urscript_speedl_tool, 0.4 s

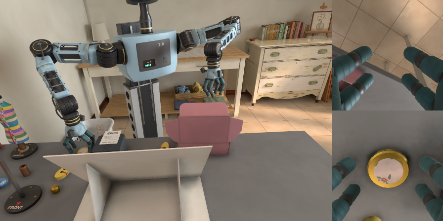R -420 542 701, 0 100 0, 100 0 -1, 70, tips 18 -43 131, 19 43 131, -19 43 131, -19 -43 131. L 225 412 934, 6 99 -10, 85 0 53, 35, tips 18 25 131, 19 -26 131, -19 -25 131, -19 26 131. Base. Camera 1332, -3 47 88, 100 6 0

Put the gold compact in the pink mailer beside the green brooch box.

speedl(in_tool([-0.001, 0.000, 0.022, 0.00, 0.00, 0.00]), a=5) # right
rq_move(97) # right
set_thumb([0.000, 0.000, 0.000]) # right
set_index([0.000, 0.000, 0.000]) # right
set_middle([0.000, 0.000, 0.000]) # right
set_ring([0.000, 0.000, 0.000]) # right
speedl(in_tool([0.000, 0.000, 0.000, 0.00, 0.00, 0.00]), a=5) # left
rq_move(175) # left
set_thumb([0.000, 0.000, 0.000]) # left
set_index([0.000, 0.000, 0.000]) # left
set_middle([0.000, 0.000, 0.000]) # left
set_ring([0.000, 0.000, 0.000]) # left
set_base([0.000, 0.000, 0.000])
